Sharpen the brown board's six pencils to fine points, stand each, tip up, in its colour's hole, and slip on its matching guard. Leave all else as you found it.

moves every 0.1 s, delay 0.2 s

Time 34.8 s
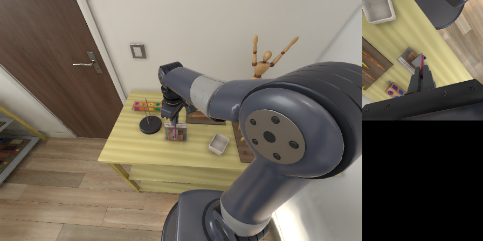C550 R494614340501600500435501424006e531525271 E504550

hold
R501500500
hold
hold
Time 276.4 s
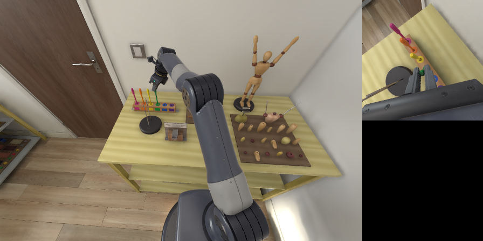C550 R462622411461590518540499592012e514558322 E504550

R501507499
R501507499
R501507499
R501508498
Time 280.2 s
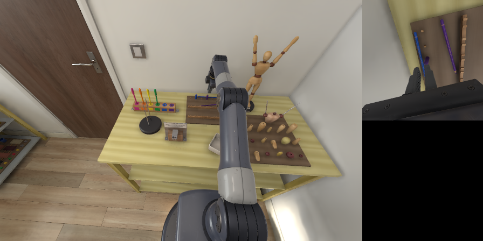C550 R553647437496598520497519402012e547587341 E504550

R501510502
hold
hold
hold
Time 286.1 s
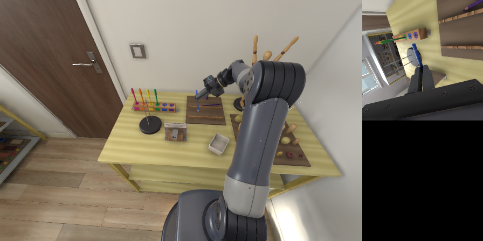C550 R520616384424565501564574522006e550542309 E504550

R475479458534474522500
R475479457537477523500
R476481457538480523500
R477484457537484523500
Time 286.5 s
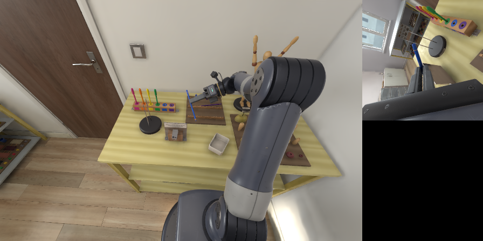C550 R509607366408539495522561576006e549537302 E504550

R476488457536487522500
R476497456532491519500
R478509458525495515500
R485521471515497509500
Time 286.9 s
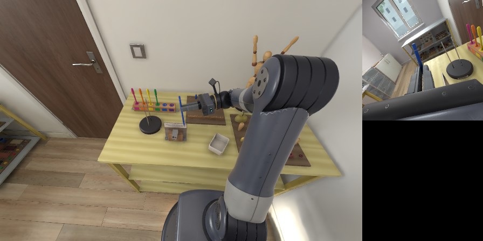C550 R496603345401510490491510599006e546534297 E504550

R494528487506498504500
R499523496
R500513499
hold
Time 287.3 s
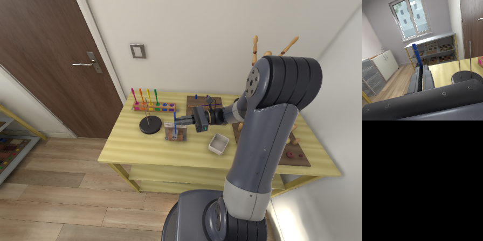C550 R494612340401504489489500599006e546538304 E504550

R501501499
hold
hold
R500500500
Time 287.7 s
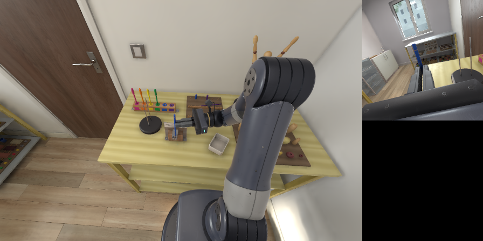C550 R494614340401505489489500599006e546538305 E504550

R500502500501501500500
R500504500
R500505500
R500505500
R500505499
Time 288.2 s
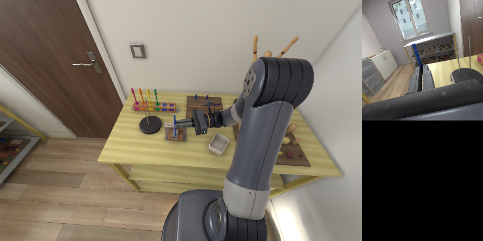C550 R493615340401505490490499599006e546539306 E504550

R500505499
R500505499
R501506499
R501506499
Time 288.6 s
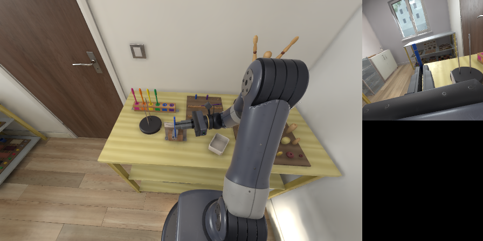C550 R493618340401505490490499599006e546540308 E504550

R501505500
hold
hold
R500500499
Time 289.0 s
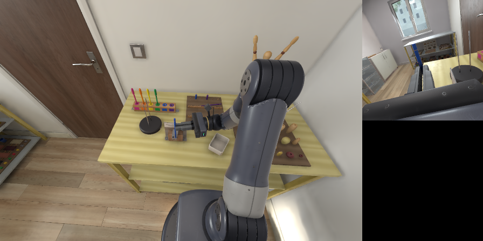C550 R493620340401504489489500599006e546542310 E504550

hold
hold
hold
R500500500500500500510
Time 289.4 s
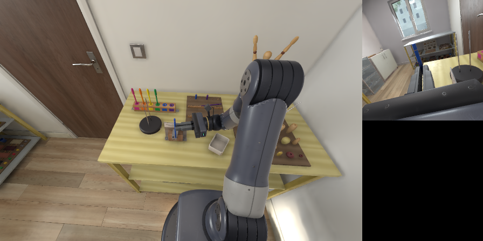C550 R493620340401505490490499599006e546542309 E504550

R500500500500500500508
hold
hold
hold
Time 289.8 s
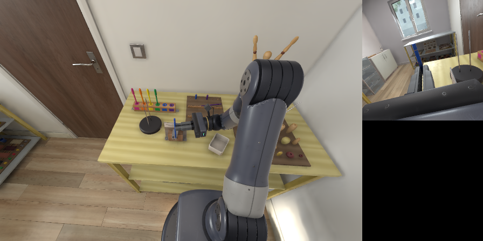C550 R493620340401505489489500599006e546542310 E504550

hold
R501499499500500499508
R501498499501497497500
R501498499502493494500
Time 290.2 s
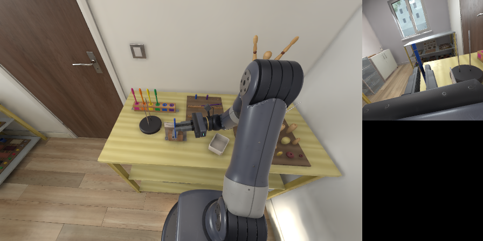C550 R493620340401505489489500599016e546541309 E504550

R501498499503486488500
R501497500504480483500
R501496500507476481500
R502495500510474479500
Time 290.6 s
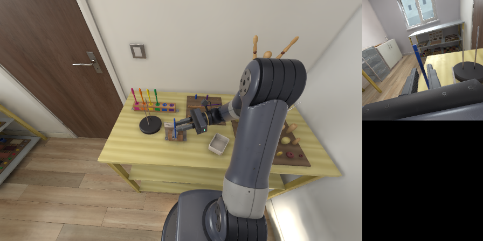C550 R494619340407522471470499595022e544539306 E504550

R501495500512473479500
R501495500514472480500
R501496500517471482500
R501495499520471483500
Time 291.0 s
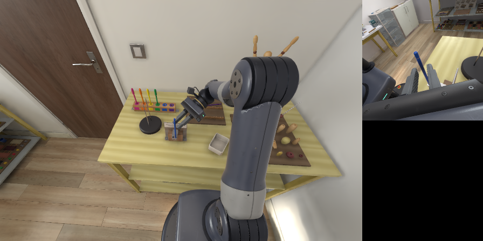C550 R494617341437555445434500576022e536537303 E504550

R500495499523469485500
R500495499524468487500
R500495499527467490500
R500494498530466493493
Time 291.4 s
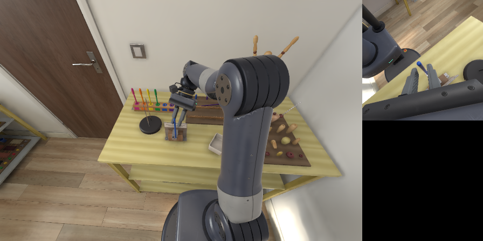C550 R494616341479583449407500538022e528534296 E504550

R501495497531466497500
R501496498528468500500
R501496498522475502500
R501497499515484503500
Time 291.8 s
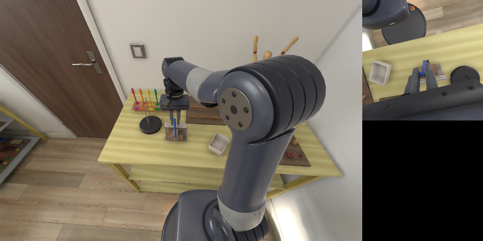C550 R494614340502599486401500488015e528527278 E504550

R501499499507492502500
R501500499502497501500
hold
R501499500
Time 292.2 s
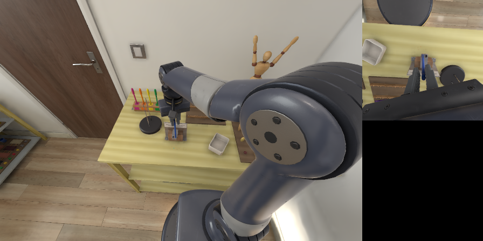C550 R494613340500600500404500472015e531525271 E504550

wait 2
R501500500
hold
R501500500
R501500500
hold
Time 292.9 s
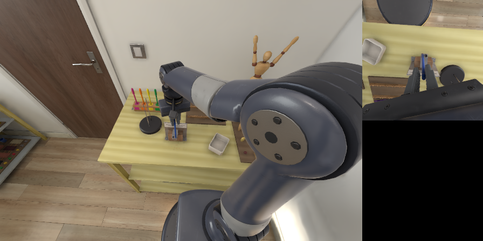C550 R494613340500600500404500472015e531525271 E504550

hold
R501499500500500500485
hold
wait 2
R501500499500511500500
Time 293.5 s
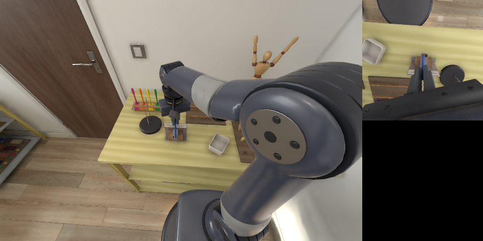C550 R494613341500600500404500472006e531525271 E504550

R501501499500535500500
R501502499500553499500
R501502500499559499500
R501502500499559500500
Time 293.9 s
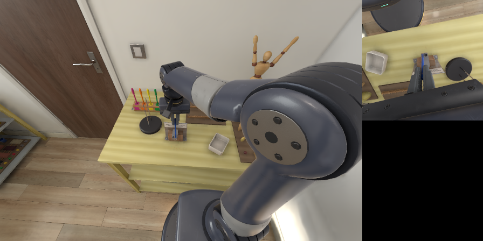C550 R494613340500600500404500527006e531525271 E504550

R501502500500561500500
R501502499500559499500
R501502499499560499500
R501502499499559500500
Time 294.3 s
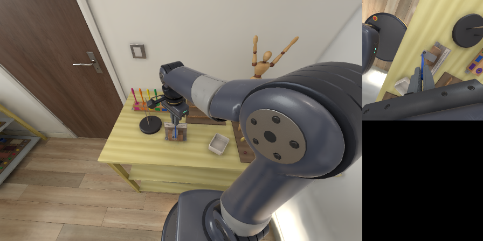C550 R494613341501600500452500588006e531525271 E504550

R501502499499561500500
R501502499500561500500
R501502500499561500500
R501502500499561500500
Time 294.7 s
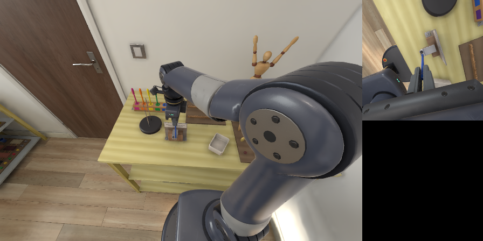C550 R494613340500600499538500593006e531525271 E504550

R501502500499561500500
R500502499500559500500
R500502499500560499500
R501502500500560500500
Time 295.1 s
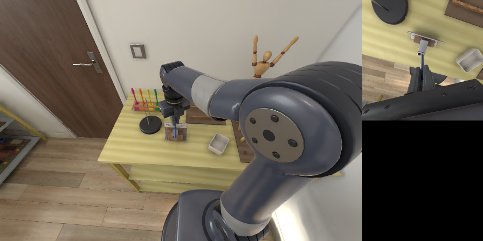C550 R494613340500600499599500517006e531525271 E504550

R501502500500560500500
R501502500500561500500
R501502500500560500500
R501502500500560500500
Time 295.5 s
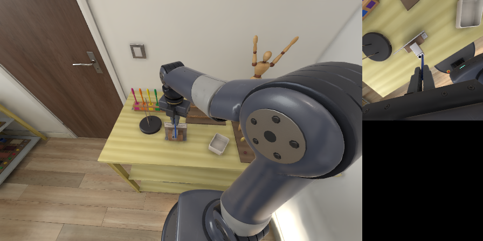C550 R494614341500600499581500442006e531525271 E504550

R501502500500560500500
R501502500500561500500
R501502500500560500500
R501502500500560500500
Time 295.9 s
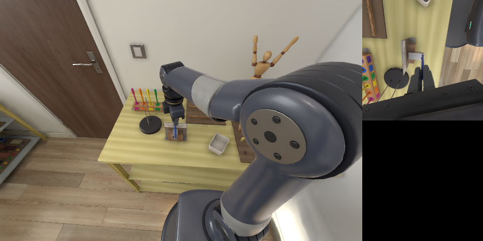C550 R494614341500600500494500400006e531525271 E504550

R501502500500561500500
R501502500500549500500
R501502500500524500500
hold
